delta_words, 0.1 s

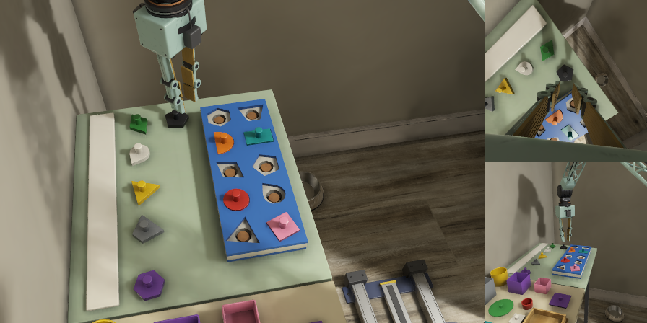R -136 772 797, 2 100 -1, 58 0 81, 34. Camera 1644, 0 79 62, 100 0 0

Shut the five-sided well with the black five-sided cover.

R left 27 down 17 away 12 tipaway 1 tipleft 1
